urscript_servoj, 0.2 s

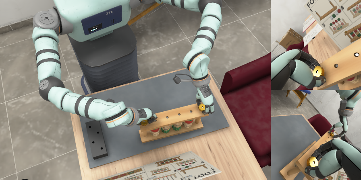R joints 93 37 -52 62 131 -92 -18, 629 -43 167, -1 1 -100, 6 100 1, 25, tips 14 20 105, 17 57 105, 4 59 105. L joints 102 58 -78 85 90 -80 83, 677 182 166, 0 1 -100, -100 -8 0, 24, tips 13 -21 104, 18 -58 105, 4 -58 105. Torso joints 154. Camera 990 -202 1077, -47 18 -86, 43 90 -5
servoj([1.6256, 0.6523, -0.9019, 1.0791, 2.2790, -1.6091, -0.3089]) # right
rq_move(175) # right
set_thumb([0.014, 0.020, 0.105]) # right
set_index([0.017, 0.057, 0.105]) # right
set_middle([0.004, 0.059, 0.105]) # right
servoj([1.7859, 1.0163, -1.3617, 1.4892, 1.5749, -1.4005, 1.4485]) # left
rq_move(180) # left
set_thumb([0.013, -0.021, 0.104]) # left
set_index([0.018, -0.058, 0.105]) # left
set_middle([0.004, -0.058, 0.105]) # left
set_torso([0.154])

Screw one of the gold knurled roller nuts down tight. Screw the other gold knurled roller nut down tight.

servoj([1.6194, 0.7697, -0.9938, 1.3407, 1.9935, -1.3502, 0.1428]) # right
rq_move(231) # right
set_thumb([0.014, 0.034, 0.101]) # right
set_index([0.018, 0.049, 0.103]) # right
set_middle([0.004, 0.056, 0.104]) # right
servoj([1.7045, 1.0550, -1.2562, 1.4586, 1.6630, -1.2350, 0.9458]) # left
rq_move(231) # left
set_thumb([0.014, -0.034, 0.101]) # left
set_index([0.017, -0.047, 0.103]) # left
set_middle([0.004, -0.055, 0.105]) # left
